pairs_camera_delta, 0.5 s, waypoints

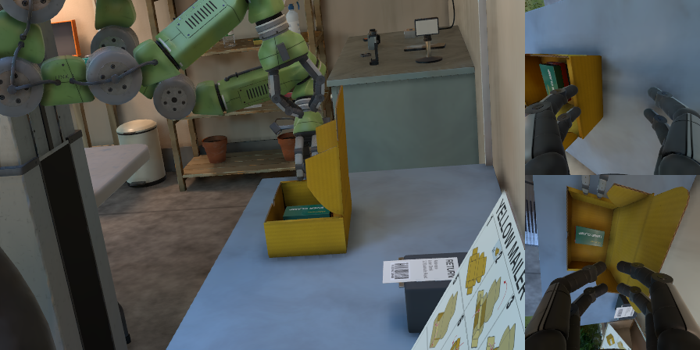R 83 -130 1433, 39 89 25, 92 -39 -7, 14, tips 18 -16 145, 18 14 145, -18 14 145, -18 -15 145. L 113 6 1691, 5 98 -17, 21 15 97, 100, tips 18 58 147, 18 -58 147, -18 -57 147, -18 58 147. Base. Camera 594, -13 -94 -30

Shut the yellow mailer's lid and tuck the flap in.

R: position x=+63 y=-22 z=-5 rotation rx=+4.0 ry=+11.6 rz=-0.4 grip=+8 thumb thumb_x=+0 thumb_y=-3 thumb_z=+1 index index_x=+0 index_y=+5 index_z=+1 middle middle_x=+0 middle_y=+5 middle_z=+1 ring ring_x=+0 ring_y=-4 ring_z=+1 | L: position x=-1 y=+11 z=+4 rotation rx=+2.6 ry=-0.7 rz=+0.0 grip=-15 index index_x=+0 index_y=+20 index_z=+2 middle middle_x=+0 middle_y=+15 middle_z=+1 ring ring_x=+0 ring_y=+0 ring_z=+0 | base forward=+0 left=+0 turn_left=+0.0
